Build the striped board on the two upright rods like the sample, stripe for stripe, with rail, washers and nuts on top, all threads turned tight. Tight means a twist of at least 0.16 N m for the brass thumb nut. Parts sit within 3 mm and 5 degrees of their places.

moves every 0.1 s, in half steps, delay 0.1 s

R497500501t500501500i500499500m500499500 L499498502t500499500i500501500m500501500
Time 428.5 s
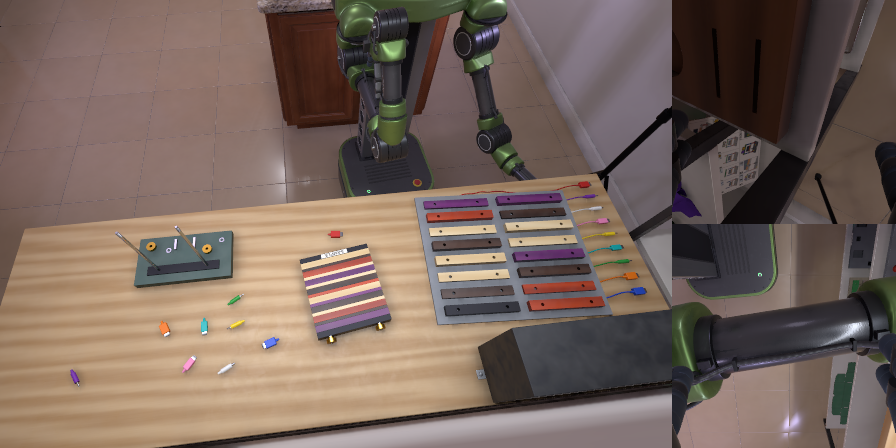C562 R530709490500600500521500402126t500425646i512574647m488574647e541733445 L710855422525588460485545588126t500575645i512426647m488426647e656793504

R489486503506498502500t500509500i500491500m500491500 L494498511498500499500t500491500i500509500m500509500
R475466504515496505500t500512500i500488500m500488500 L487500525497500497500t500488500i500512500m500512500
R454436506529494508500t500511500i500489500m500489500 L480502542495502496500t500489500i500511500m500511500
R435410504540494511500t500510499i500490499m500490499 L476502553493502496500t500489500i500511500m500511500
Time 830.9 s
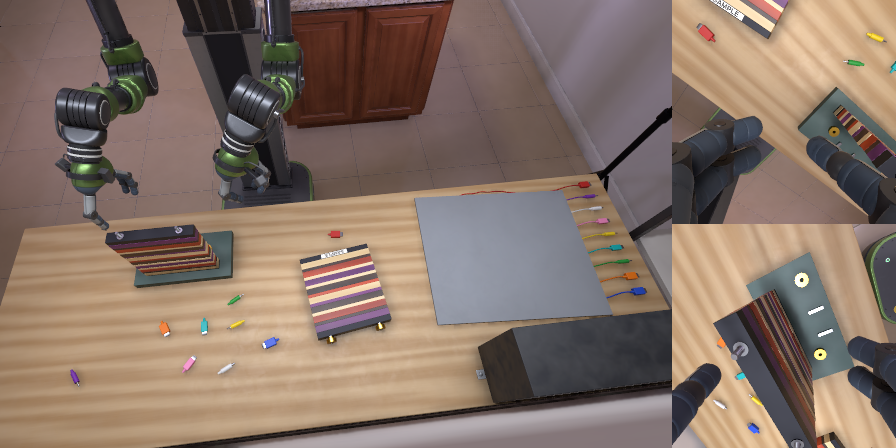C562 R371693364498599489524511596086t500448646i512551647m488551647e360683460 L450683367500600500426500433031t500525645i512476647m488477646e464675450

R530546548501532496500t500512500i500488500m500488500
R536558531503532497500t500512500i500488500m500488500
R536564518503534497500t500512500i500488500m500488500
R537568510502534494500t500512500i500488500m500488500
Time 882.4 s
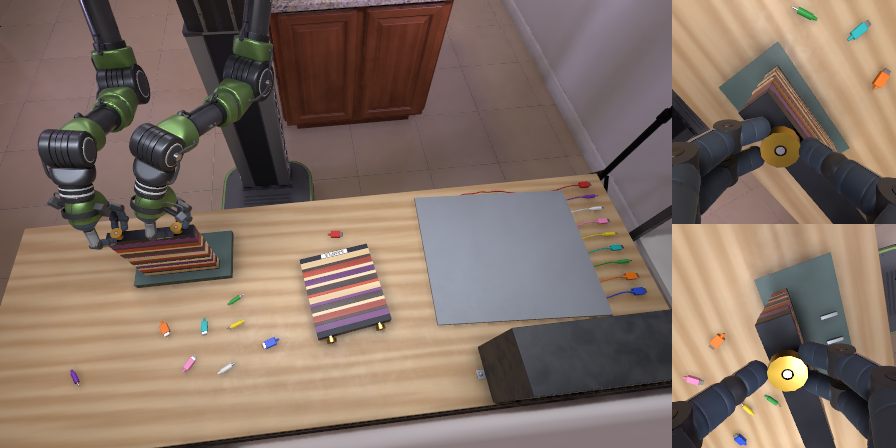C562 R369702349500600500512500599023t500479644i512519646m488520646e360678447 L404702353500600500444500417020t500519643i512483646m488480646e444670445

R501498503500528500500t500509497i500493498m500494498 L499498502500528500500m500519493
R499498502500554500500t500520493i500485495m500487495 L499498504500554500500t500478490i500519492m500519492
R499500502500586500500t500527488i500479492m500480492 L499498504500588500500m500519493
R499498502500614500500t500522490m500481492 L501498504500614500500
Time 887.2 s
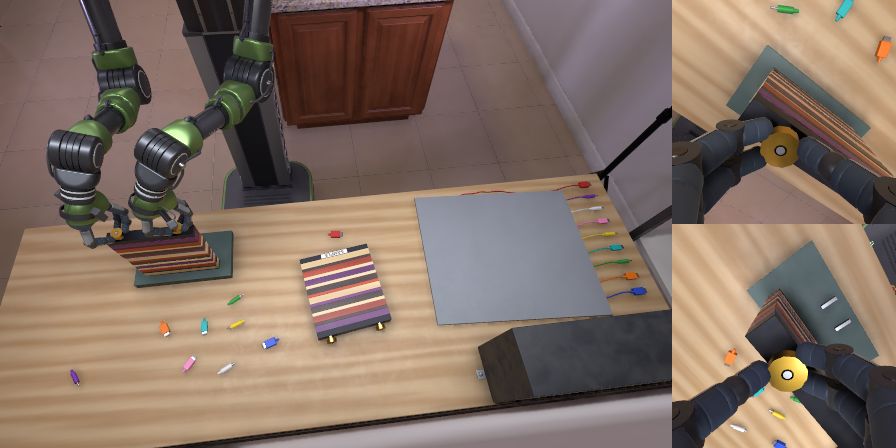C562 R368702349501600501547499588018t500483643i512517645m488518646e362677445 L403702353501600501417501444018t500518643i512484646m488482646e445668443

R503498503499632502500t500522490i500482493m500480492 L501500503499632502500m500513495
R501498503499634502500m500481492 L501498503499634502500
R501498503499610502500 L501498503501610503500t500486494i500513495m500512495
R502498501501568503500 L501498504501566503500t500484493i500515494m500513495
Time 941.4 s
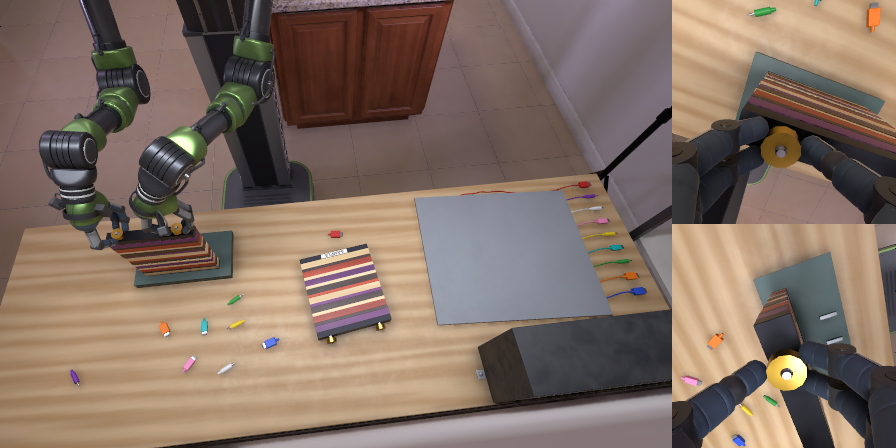C562 R369703349500600500511500599023t500480644i512519646m488520647e360678447 L403703353500600500408500460024t500521645i512480646m488479647e446667440

Rt500501500 L501500503500410500500t500501500i500499500
L499498502498424499500i500499500
L499498502497454501500t500501500i500499500m500499500
hold
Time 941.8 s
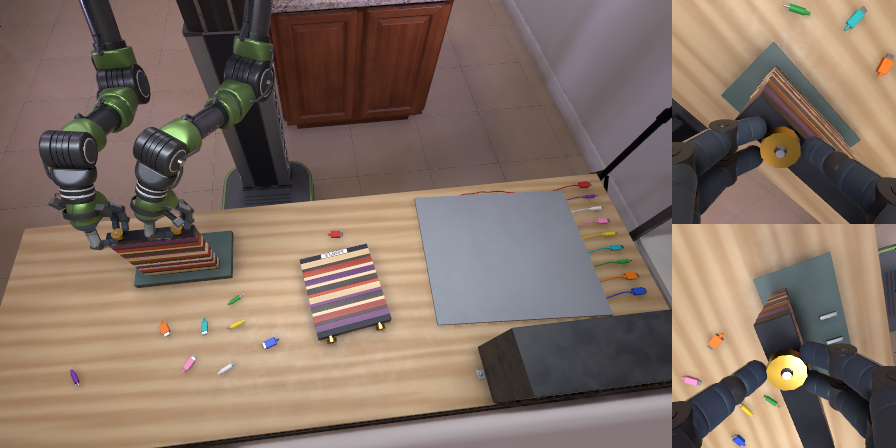C562 R369703349500600500511500599023t500480644i512520646m488520647e360678447 L403703353500600501441501419026t500522645i512479646m488478647e444670445

Lt500501501i500499500
hold
Rt500501500
hold
Rt500501499
hold
Rt500501499m500500499
R501500503
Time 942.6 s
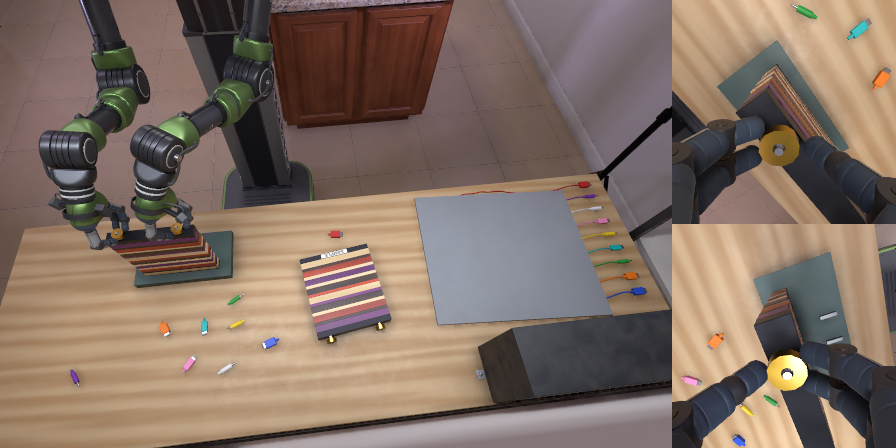C562 R369703349500600500511500599022t500481643i512520646m488520646e360678447 L403703353499600500444500417028t500523646i512478646m488478647e444670446

hold
Rt500501500
R501498503
hold
Rt500496502i500497501m500498501 Lt500495500i500504500m500504500
Rm500497501 L504498501t500494500m500505500
Ri500501501 L506498502i500504500m500505500
Rt500503499i500497499m500498499 Lt500499500i500501500m500501500
Rt500515495i500489496m500490496 L504500501501502498500t500493497i500504499m500505498
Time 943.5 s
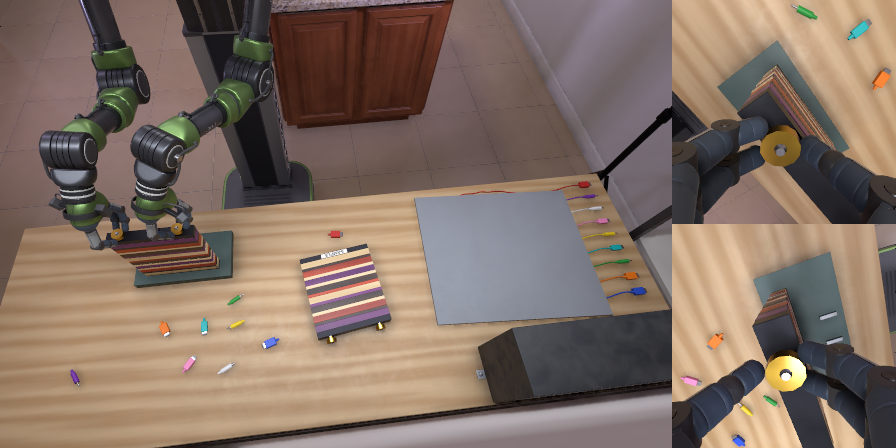C562 R369703349500600500511500599024t500477645i512518647m488519647e360678447 L404703353499600500444500417022t500519646i512481647m488481647e444670446

Rt500524490i500481492m500483493 L504500501501516498500t500487494i500508497m500509496
Rm500483493 L504498501500532500500t500485493i500510496m500510496
Rt500519492 L504498501500544500500t500486494i500510496m500511496
R501496504t500517493i500483494 L503496503499550502500t500484493i500512496m500513495
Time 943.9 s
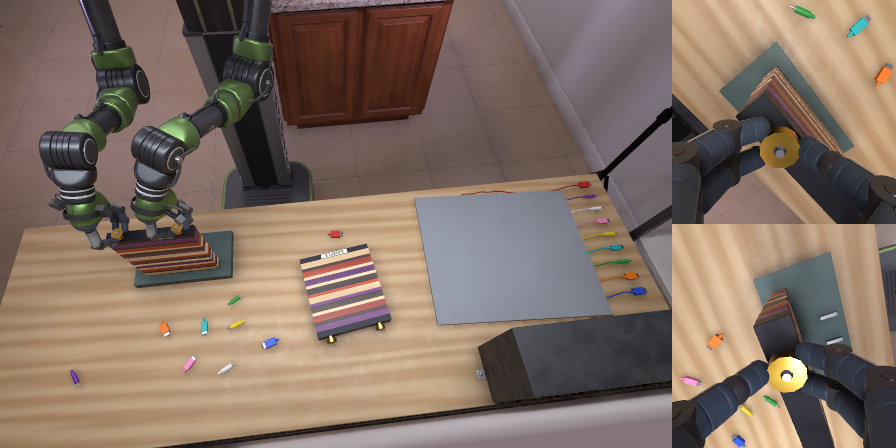C562 R369703349500600501511499599018t500482644i512516646m488517646e360678447 L404703353500600501438501422019t500517645i512482646m488481646e444670445

Rt500518492i500483493 L503496503499552502500t500482493i500513496m500515495
L503496503499548502500
L504496501500534500500t500482492
Rt500520491i500482493m500482493
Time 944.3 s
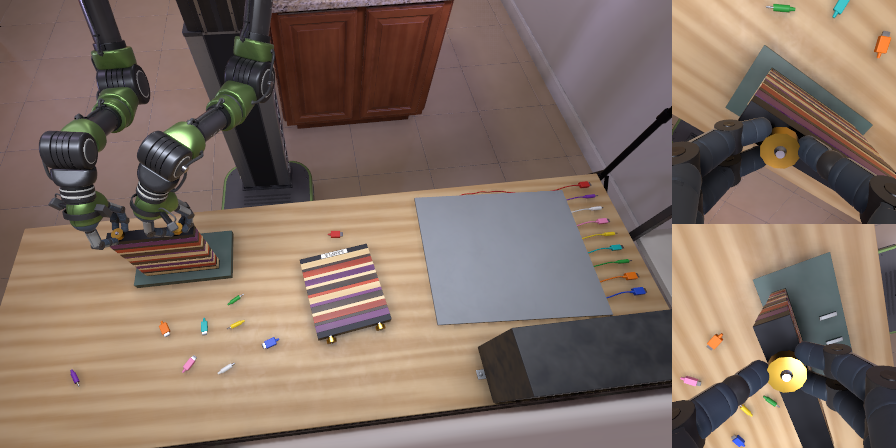C562 R369703349500600501511499599018t500482644i512516646m488517646e360678447 L403703353500600501418500443018t500517645i512483646m488482646e445668443

hold
Lt500483493i500511496m500513495
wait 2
Rt500519492i500483493m500483494 Lt500492497i500505498m500507498
L504498501497498501500t500499500i500501500m500501500
Lt500501500i500499500m500499500
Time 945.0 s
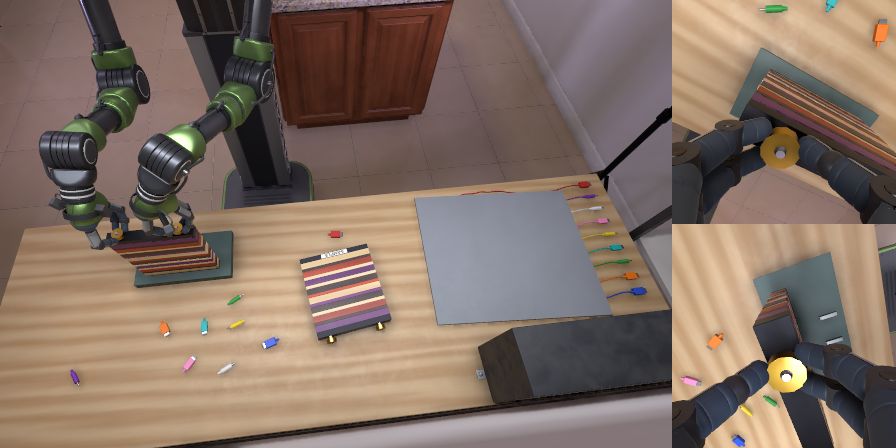C562 R369703349500600500511499599017t500482644i512516646m488517646e360678447 L403703353500600501414501449018t500518645i512483646m488482646e446668442

L503498503498494499500t500502500i500497500m500497500
L501498503500484500500t500502500
L499498504500470500500
Rt500518493i500484494m500484494 L499498504500444500500
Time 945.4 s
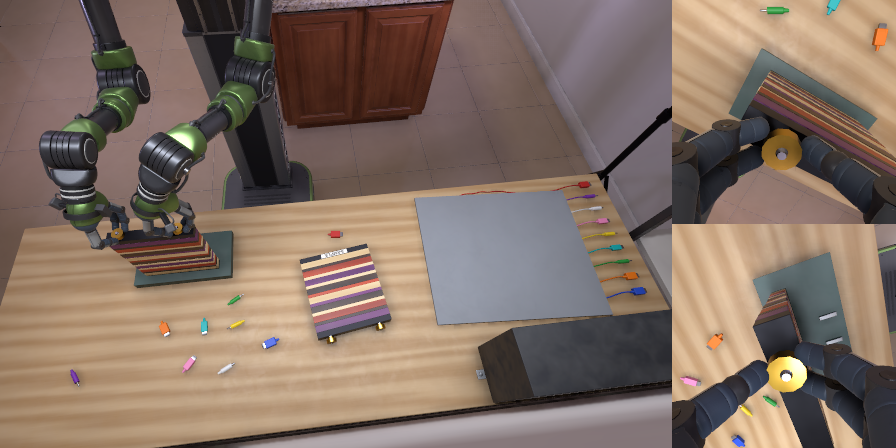C562 R369703349500600501511499599017t500482644i512516646m488517646e360678447 L404703353500600500417500444024t500521645i512480646m488479646e446668443

L499498504500426500500
L501498504500438500500t500501500i500499500
hold
L501496503498488499500t500501500
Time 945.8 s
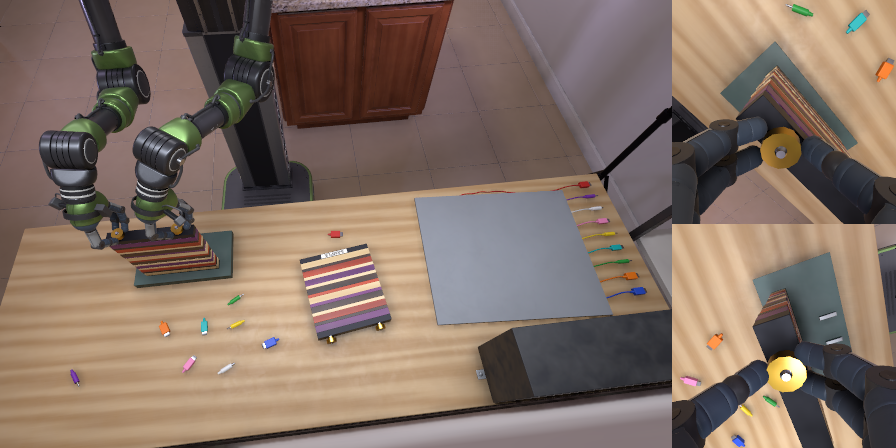C562 R369703349500600500511499599018t500482644i512516646m488517646e360678447 L404703353500600501440501420025t500521645i512480646m488479646e444670445

Rt500517493i500485494m500485494 Lt500501500i500499500m500499500
L501498503t500501500
Lt500501500
L501500503500502500500t500495500i500504500m500505500
R502498501 L501498503500506500500t500495500m500505500
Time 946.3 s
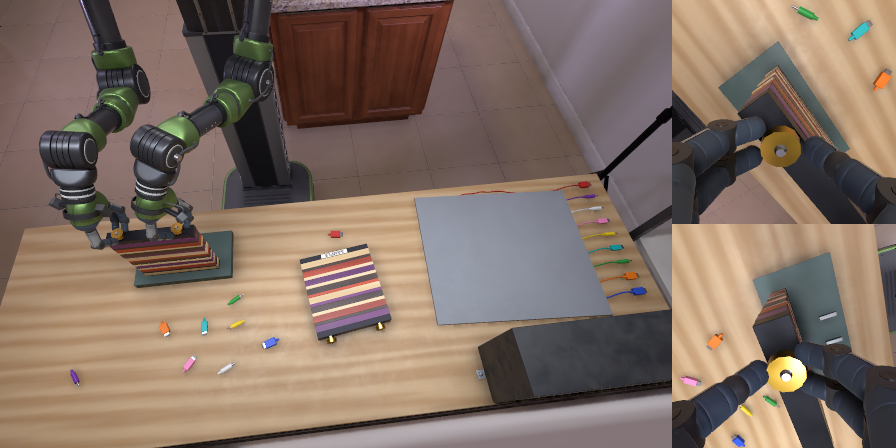C562 R369703349500600500511499599018t500482644i512516646m488517646e360678447 L404703353500600500444500417028t500523645i512478646m488478646e444670446

L499498502500516500500
L499498502500528500500t500499500i500499500m500501500
L499498502500546500500t500491496i500506498m500507497
L501498503499564502500t500482492i500514495m500514495
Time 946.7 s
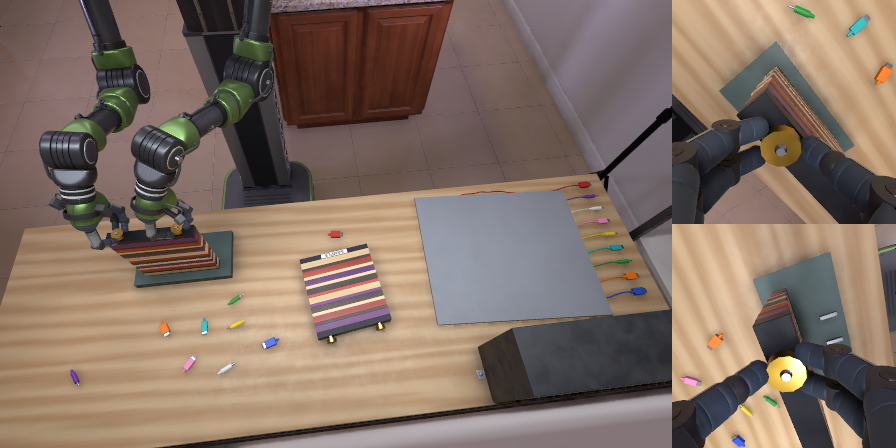C562 R369703349500600500511500599018t500482644i512516646m488517646e360678447 L403703353500600500435501424022t500520646i512480646m488481647e444669445

L501498503499578502500t500481492i500515495m500515495
L501498503499584502500t500486494i500511496m500511496
L501496503499570502500t500484494i500512496m500512496
L501496503499544502500t500482492i500514495m500513495
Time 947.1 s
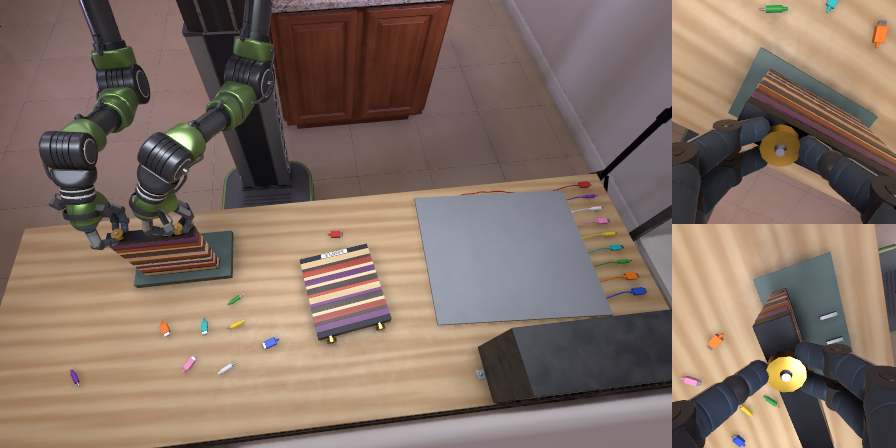C562 R369703349500600500511500599018t500482644i512516646m488517646e360678447 L403703353500600500411500454018t500518644i512482646m488483646e446667441

Li500515495m500514495
Lt500487495i500510496m500510496
L501496503500500500500t500488496i500510497m500509497
Lt500486494i500511496m500511496
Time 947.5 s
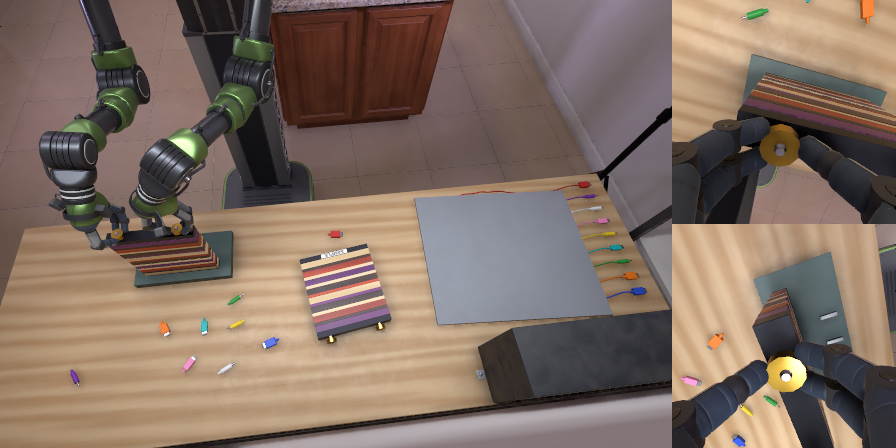C562 R369703349500600500511500599018t500482644i512516646m488517646e360678447 L403703353500600500404500471019t500518645i512482646m488482646e446666439

Rt500513495i500489496m500489496 Lt500488496i500510497m500509497
Rt500504499i500496499m500496499 L502498501500498500500t500496499i500503499m500503499
Rt500499500i500501500m500501500 L504498501500492500500t500501500i500499500m500499500
Rt500498500i500502500m500502500 L503498503500482500500t500502500i500498500m500498500
R501498503t500498500i500502500m500502500 L501498503500470500500i500498500m500498500
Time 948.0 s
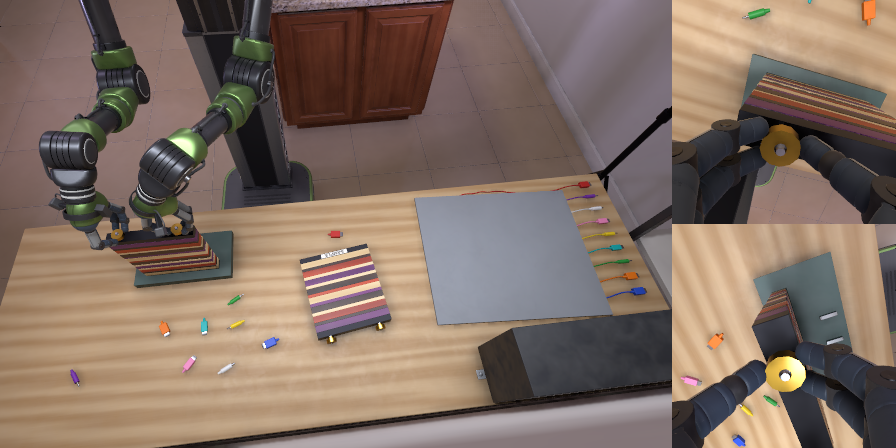C562 R369703349500600500511500599021t500480645i512517646m488518646e360678447 L403703353500600500405500469022t500519645i512480646m488481646e446666439

L501498503500448500500
Rm500501500 L502498501500428500500
Rt500501500 L501500503500414500500
L501498503498416499500
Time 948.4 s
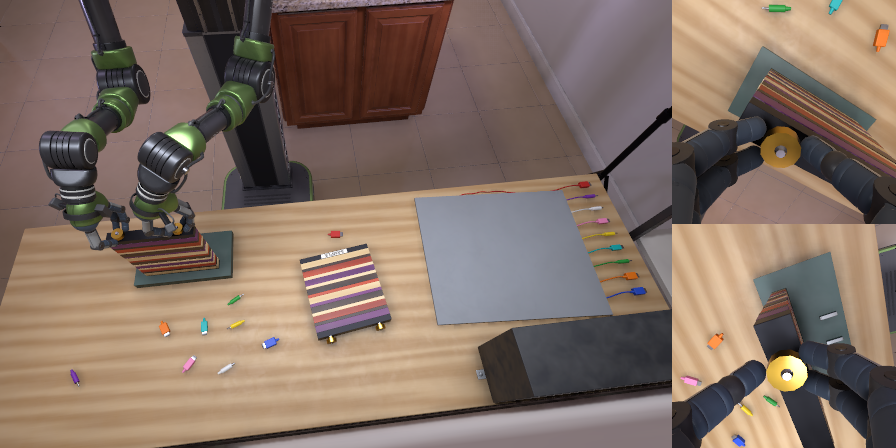C562 R369703349500600500511500599024t500478644i512519647m488520646e360678447 L404703353500600501420500440024t500520645i512479646m488479646e445668442

L501498503498440499500
L499498502498468499500
Ri500500499
L501498503
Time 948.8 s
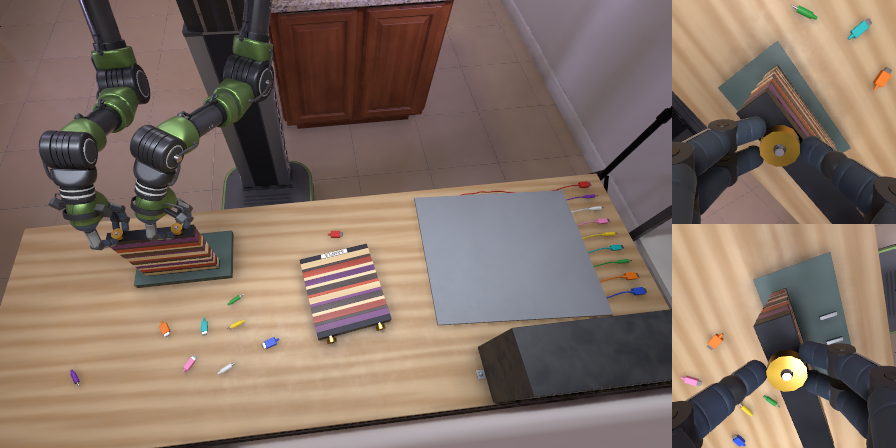C562 R369703349500600500511500599023t500479644i512519647m488520646e360678447 L403703353500600500444500417024t500520645i512479646m488479646e444670446

Li500501500
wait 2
Rt500502501i500498501m500496500 L504498501t500497500i500503500m500504500
Ri500497501 Li500504500
R502498501t500503501 L506498500m500501500
Rt500508497i500494498m500494498 L504500501500504500500t500496499i500503499m500504499
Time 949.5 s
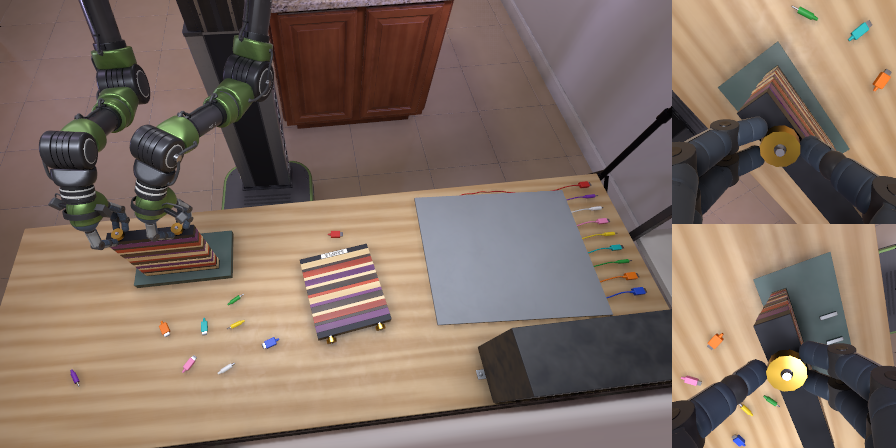C562 R369703349500600500511500599022t500480645i512519647m488519647e360678447 L404703353500600500444500417022t500519645i512480646m488480647e444670446

Rt500517492i500488495m500487495 L504500501500518500500t500487495i500510497m500511496
R501500503t500519491i500486494m500485494 L502500501500532500500t500478490i500516494m500518493
R501498504t500515493i500487495m500486495 L504498501500544500500t500480490i500515494
Rt500516494i500486495m500485495 L503498503500550500500t500481492i500514495
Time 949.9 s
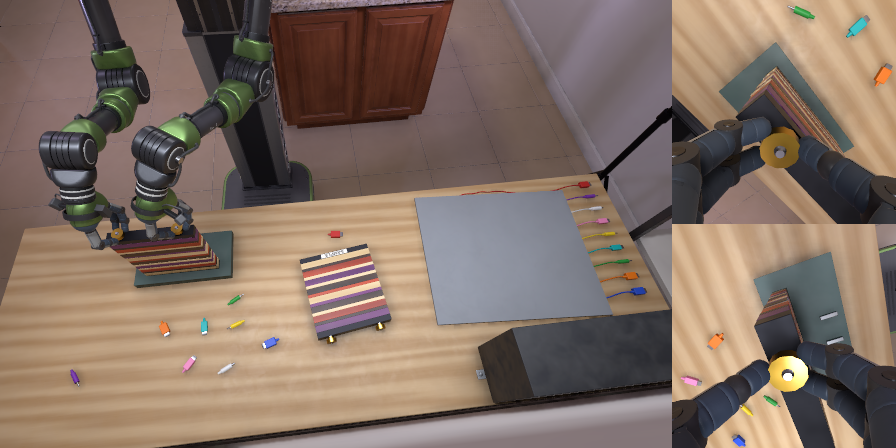C562 R369703349500600500511500599018t500483644i512518646m488518646e360678447 L404703353500600500438500422018t500517644i512483646m488481646e444670445

Rt500513495i500488496m500487496 L503498503499552502500t500482492i500513495
R500498506t500515494i500487495m500486495 L503498503499548502500
L504496501499534502500m500517494
R501498504t500517493i500486495m500485495 L504496501
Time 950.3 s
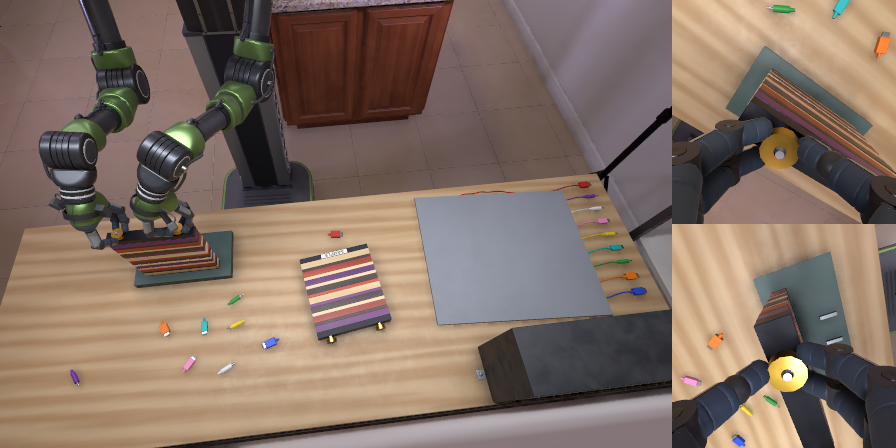C562 R369703349500600500511499599018t500483644i512517646m488518646e360678447 L403703353500600500418500443017t500517644i512483646m488481646e445668443

hold
hold
Ri500487495
hold
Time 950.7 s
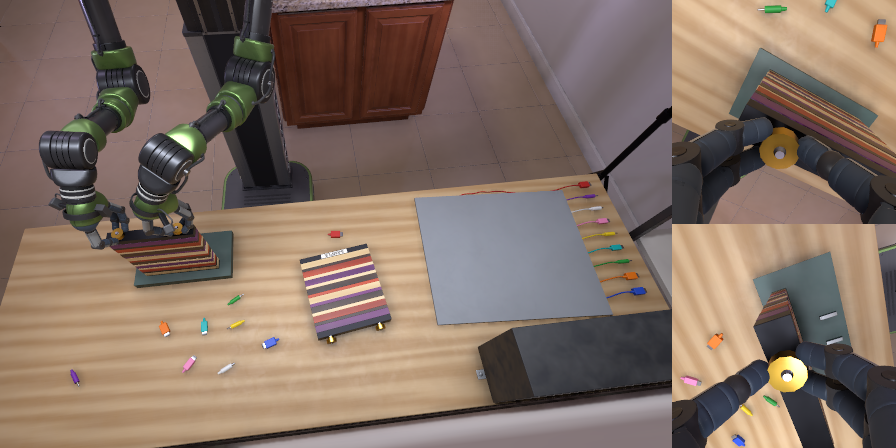C562 R369703349500600500511500599018t500483644i512517646m488518646e360678447 L403703353500600500414500449018t500517644i512483646m488481646e446668442

Lt500491497i500506498m500509498
Lt500499500i500501500m500501500
L504498501500498500500t500501500i500499500m500499500
L504498501500496500500t500502500i500497500m500497500
Rt500516494m500486495 L501498503500488500500
L499498504500478500500
L498498506498458499500t500500499
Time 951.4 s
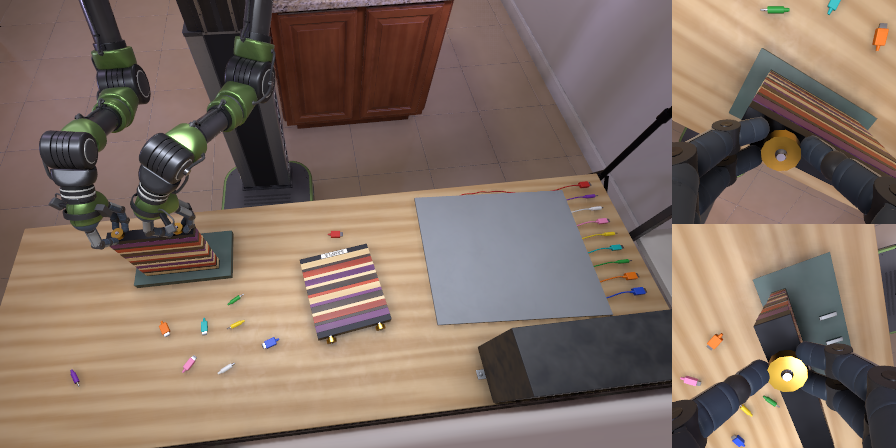C562 R369703349500600500511499599018t500482644i512517646m488518646e360678447 L404703353500600501416500446024t500520645i512481646m488478647e446668442

L499498504498432499500
Rt500511496i500492497m500490496 L501498503498430499500m500501500
Rm500490497 L501498503500452500500
hold
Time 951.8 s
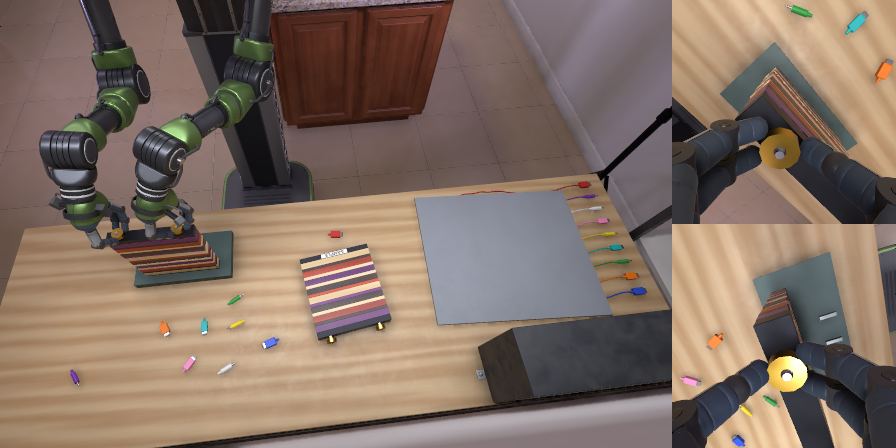C562 R369703349500600500511500599018t500482645i512517646m488518646e360678447 L404703353500600500442500419024t500520644i512480646m488478647e444670445

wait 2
R501498503
Lt500500502i500503501m500505500
L499498504498504499500t500499502
R502498501 L499498504500508500500t500498502i500504501m500501500
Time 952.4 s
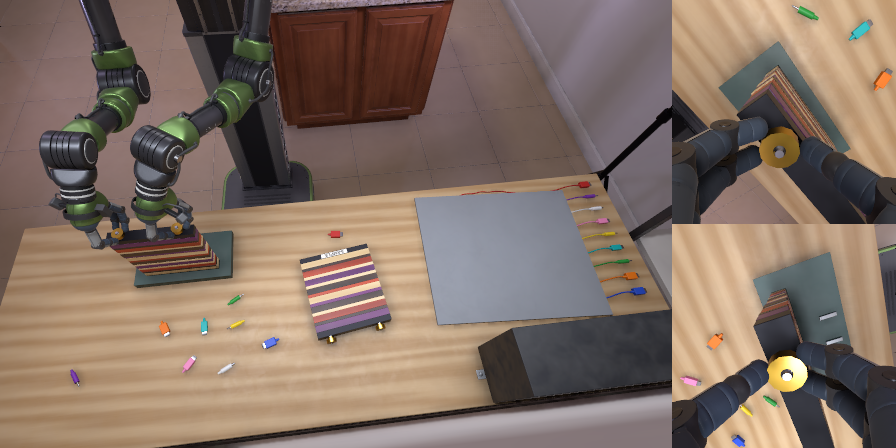C562 R369703349500600500511500599018t500482645i512517646m488518646e360678447 L404703353500600501444500417024t500520644i512480646m488479647e444670445

L499500502500522500500t500497499i500503499m500505498
L499500502500536500500t500488495i500510496m500512496
L499500502499556502500t500486493i500512495m500513495
L501498503499570502500t500490496i500509497m500510497
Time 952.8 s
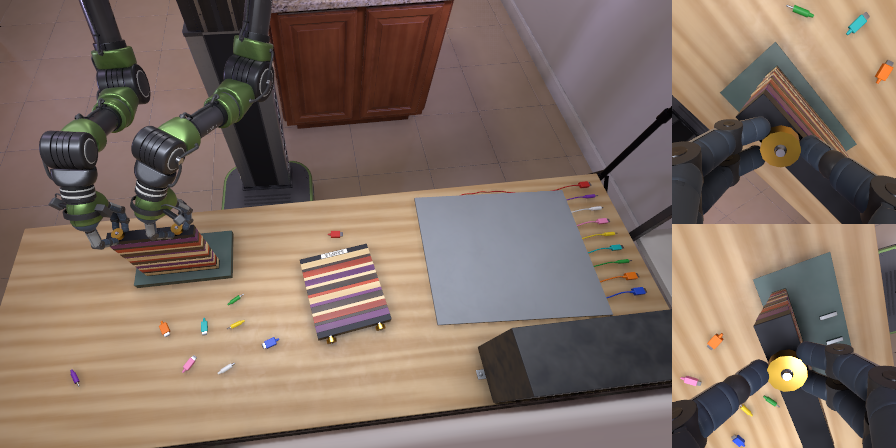C562 R369703349500600500511500599018t500482645i512517646m488518646e360678447 L403703353500600501435501424020t500519645i512482647m488481647e444669445

L501498503499582502500t500489496i500511496m500511497
L501496503499580502500t500487495i500513495m500512496
L501496503499558502500t500485494i500515495m500513496
Lt500483493i500516494m500514495
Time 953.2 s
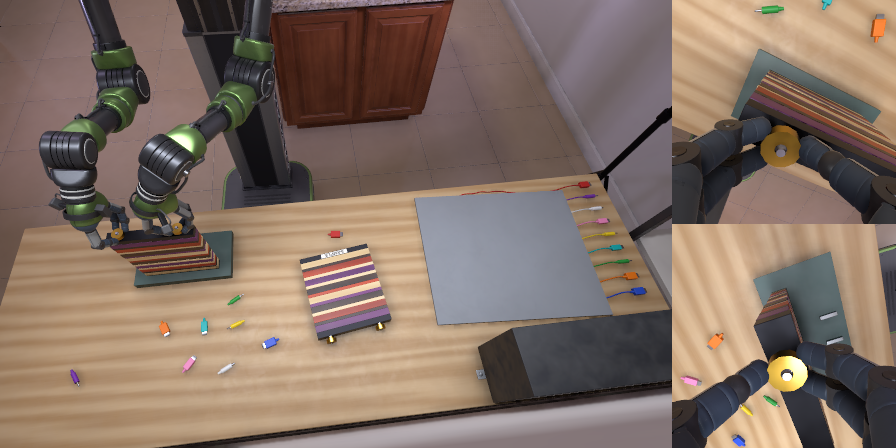C562 R369703349500600500511500599018t500482645i512517646m488518646e360678447 L403703353500600500407500463018t500518644i512482646m488483646e446666440

Lm500513495
Lt500484494m500512496
L501498503500502500500i500515494
hold
hold
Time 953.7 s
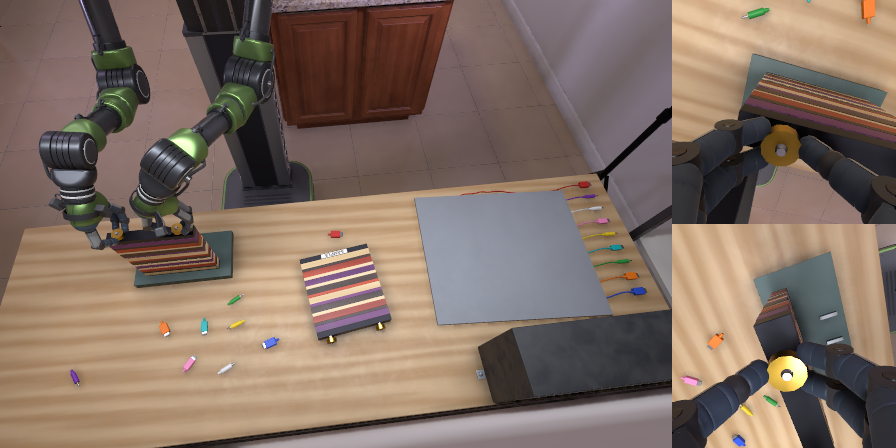C562 R369703349500600500511500599018t500482645i512517646m488518646e360678447 L403703353500600500404500471018t500518644i512482646m488483646e446666439

Rt500506498i500495499m500495498 L502498501500498500500t500492497i500508497m500506498
Rt500499500i500499500m500499500 L502498501500494500500t500501500i500500501m500501500
Rt500499500i500502500m500502500 L502498501500484500500t500502500i500499500m500499500
Rt500498500i500503500m500503500 L501498503500470500500t500503500i500497500m500497500
L501498503500448500500
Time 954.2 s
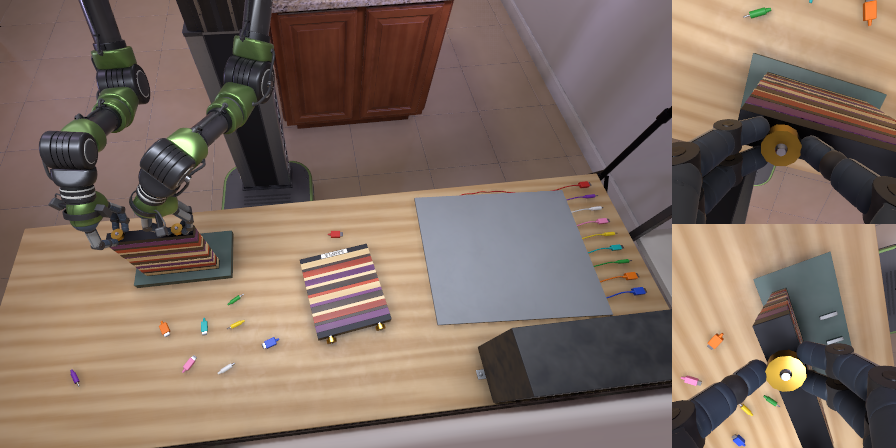C562 R369703349500600500511500599021t500480645i512518646m488518647e360678447 L403703353500600501406500467021t500520645i512481647m488482647e446666440

Rt500499500 L501498503498428499500
L501500503498414499500t500499500
L499498502498414499500t500499500
L499498502500440500500
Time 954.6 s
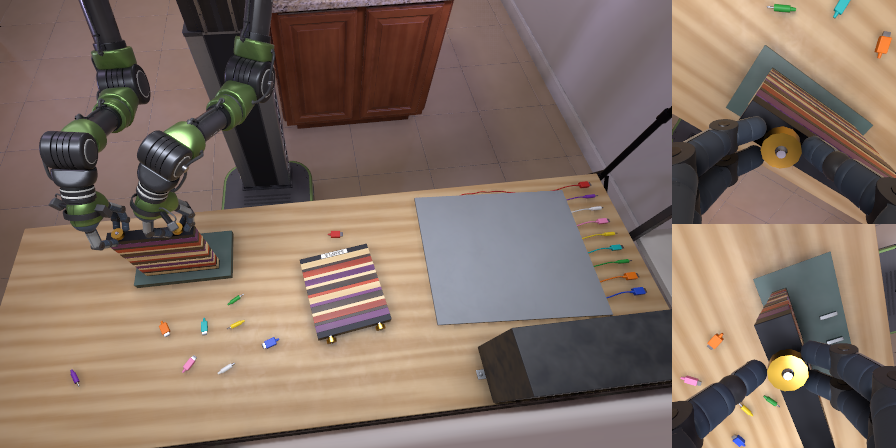C562 R369703349500600500511500599025t500479645i512521646m488521647e360678447 L404703353500600501424500435025t500521645i512479647m488479647e445669444

Rm500501500 L499498502500468500500
Rt500499500i500501500
Rt500498500
hold
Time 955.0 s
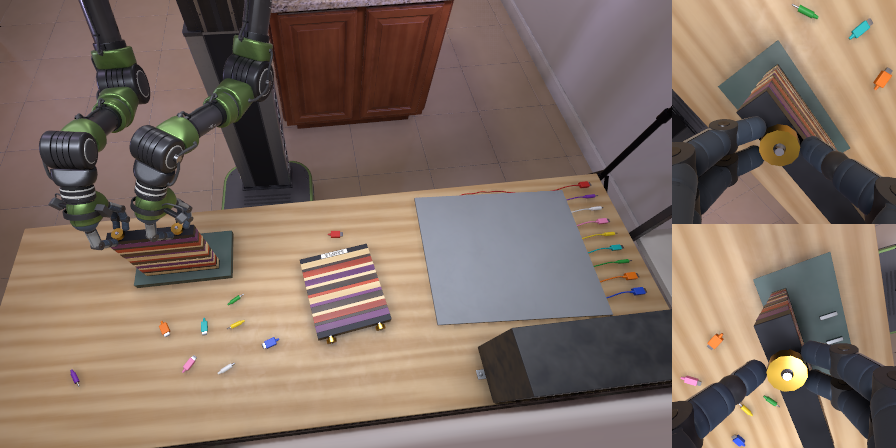C562 R369703349500600500511500599025t500479645i512521646m488521647e360678447 L403703353500600501445500417024t500520644i512479647m488479647e444670445

Ri500501500
Rt500504501i500496500m500495500 L503498503t500497501i500505500
Rt500504501 L504498501
Ri500496500m500495500 L506498500t500500501i500502500
Rt500502499i500499499m500498499 Lt500493497i500506498m500508498
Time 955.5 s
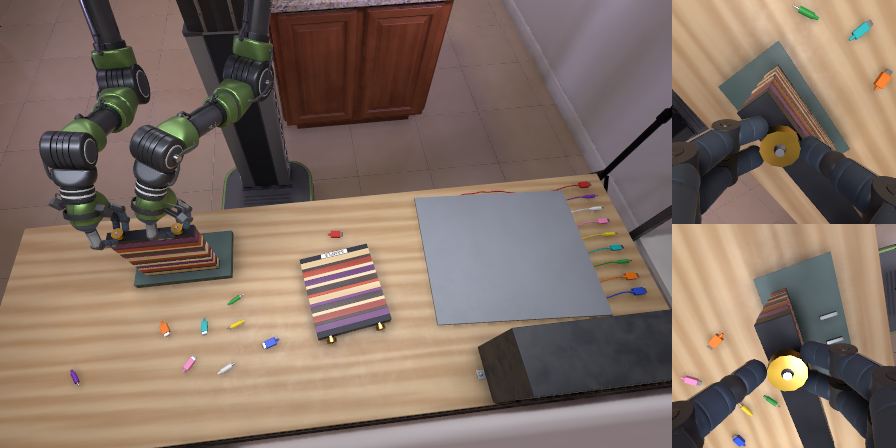C562 R369703349500600500511500599023t500480646i512519646m488519647e360678447 L404703353500600500445500417022t500519645i512481647m488479647e444670445

Rt500508496i500494498m500494497 L504498501500510500500t500483492i500513494m500515495
R501498503t500514493i500490496m500489495 L501498503500526500500t500482491i500514494m500516494
Rt500516493i500488496m500487495 L501498503500540500500t500488495i500509497m500511497
Rt500518492i500485494m500484494 L501496503497548501500t500487494i500510496m500512496
